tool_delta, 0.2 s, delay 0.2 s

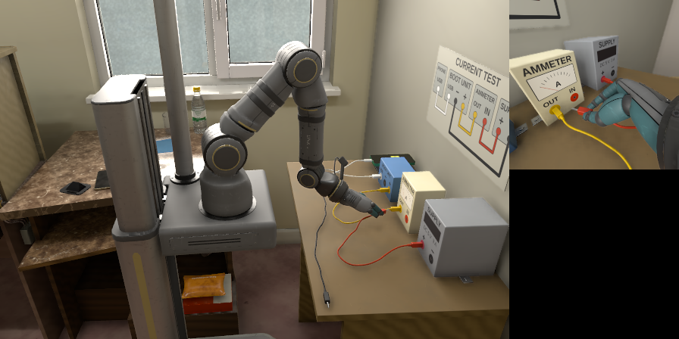R 323 642 948, 71 63 32, 43 -2 -90, 0, tips 12 30 105, 13 48 106, 6 38 52. Base. Camera 693, -1 47 88, 100 3 0

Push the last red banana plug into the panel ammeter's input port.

R501516512468500525501t505526489i504476489m500499501 B500500500
